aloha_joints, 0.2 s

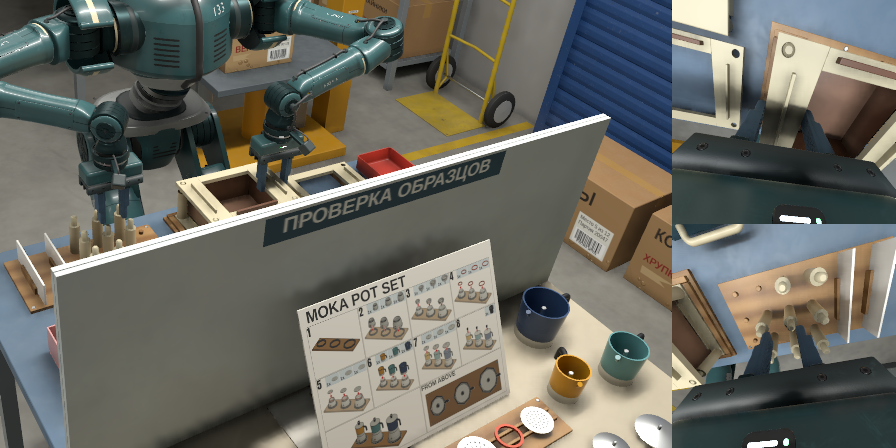R joints 87 72 -96 127 -96 84 -125, 348 -282 113, 0 1 -100, 0 -100 -1, 34. L joints 96 31 -108 119 88 -74 87, 360 86 98, 0 0 -100, 1 -100 0, 49. Torso joints 357. Base. Camera 1571 -776 1067, -61 54 -58, 58 80 14
[1.678, 0.550, -1.884, 2.069, 1.532, -1.297, 1.523, 0.45, 1.518, 1.260, -1.670, 2.223, -1.667, 1.460, -2.177, 0.30, 0.357, 0.000, 0.000, 0.000]

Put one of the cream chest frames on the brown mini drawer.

[1.656, 0.548, -1.896, 2.064, 1.504, -1.281, 1.526, 0.37, 1.519, 1.261, -1.669, 2.223, -1.666, 1.461, -2.177, 0.30, 0.357, 0.000, 0.000, 0.000]
